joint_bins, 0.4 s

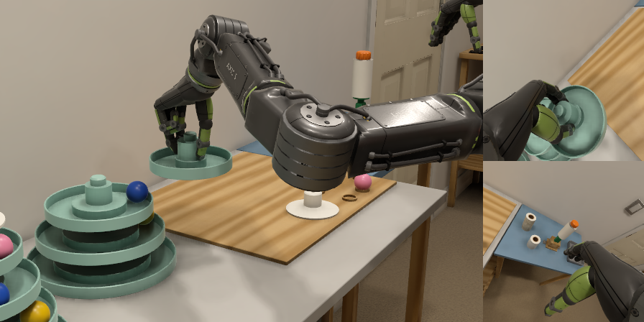R joints 95 63 -57 106 -103 97 -142, 477 -316 294, 0 0 -100, 100 0 0, 96, tips 15 -12 123, 21 106 124, 4 106 125, -13 107 122, -28 104 102. L joints 80 83 -62 102 78 -74 24, 472 446 190, -1 -1 -100, -100 -8 1, 36, tips 15 -21 124, 23 -72 125, 6 -71 125, -10 -41 57, -22 -41 52. Torso joints 319. Base. Camera -483 1141 543, 73 -62 -30, -65 -76 1

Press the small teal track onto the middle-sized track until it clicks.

130 128 126 127 129 128 128 255 128 128 128 128 128 128 128 128 128 128 128 128 128 128 128 159 111 114 49 138 122 69 56 128 128 128 128 128 128 128 128 128 128 126 126 128 128 128 127 128 128 128
